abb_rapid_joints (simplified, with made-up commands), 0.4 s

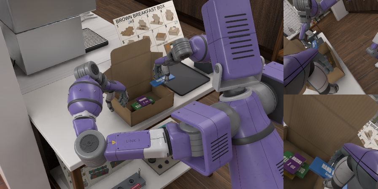R joints 116 32 -72 115 55 -98 74, 528 -46 982, 0 0 -100, 100 2 0, 35, tips 15 22 124, 21 72 125, 4 72 125, -13 71 122. L joints 106 61 -56 98 115 -89 -51, 475 225 991, 0 0 -100, 0 100 0, 36, tips 15 -21 124, 21 -72 125, 4 -73 125, -12 -73 121. Torso joints 352. Base. Camera -370 709 1783, 65 -46 -60, -59 -81 -2
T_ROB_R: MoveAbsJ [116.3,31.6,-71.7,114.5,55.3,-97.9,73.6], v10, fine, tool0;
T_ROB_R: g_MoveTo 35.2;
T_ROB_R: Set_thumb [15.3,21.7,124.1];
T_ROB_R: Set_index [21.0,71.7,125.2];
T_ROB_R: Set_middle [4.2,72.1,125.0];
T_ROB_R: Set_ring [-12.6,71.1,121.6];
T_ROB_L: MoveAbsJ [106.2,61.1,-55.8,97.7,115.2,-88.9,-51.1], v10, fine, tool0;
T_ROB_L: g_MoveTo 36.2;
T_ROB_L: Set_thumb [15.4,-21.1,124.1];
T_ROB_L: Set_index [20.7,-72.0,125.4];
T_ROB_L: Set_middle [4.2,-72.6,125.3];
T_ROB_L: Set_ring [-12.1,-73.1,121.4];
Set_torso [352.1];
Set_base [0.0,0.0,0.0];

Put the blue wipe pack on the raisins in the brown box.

T_ROB_R: MoveAbsJ [116.1,15.4,-75.5,104.3,50.4,-99.7,79.7], v300, fine, tool0;
T_ROB_R: g_MoveTo 20.8;
T_ROB_R: Set_thumb [15.0,37.7,120.3];
T_ROB_R: Set_index [21.1,62.4,123.8];
T_ROB_R: Set_middle [4.4,68.8,124.3];
T_ROB_R: Set_ring [-11.8,68.1,121.0];
T_ROB_L: MoveAbsJ [106.3,61.1,-55.8,97.7,115.3,-89.0,-51.0], v10, fine, tool0;
T_ROB_L: g_MoveTo 36.4;
T_ROB_L: Set_thumb [15.5,-20.8,124.1];
T_ROB_L: Set_index [20.7,-72.1,125.4];
T_ROB_L: Set_middle [4.1,-72.6,125.3];
T_ROB_L: Set_ring [-12.1,-73.0,121.3];
